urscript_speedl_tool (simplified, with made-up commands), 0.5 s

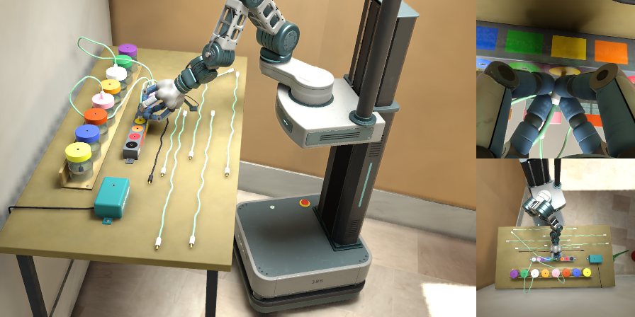R -251 980 1498, -74 67 1, -43 -47 -77, 14, tips 0 -15 155, 11 0 153, 0 18 157, -18 0 157. Base. Camera 1049, 4 61 79, 100 -6 0

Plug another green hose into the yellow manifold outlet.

speedl(in_tool([0.002, -0.001, 0.002, 0.37, 0.40, -0.03]), a=5)
rq_move(255)
set_thumb([0.000, 0.041, -0.024])
set_index([-0.057, 0.000, -0.041])
set_middle([0.000, -0.060, -0.047])
set_ring([0.059, 0.000, -0.047])
set_base([0.000, 0.000, 0.000])
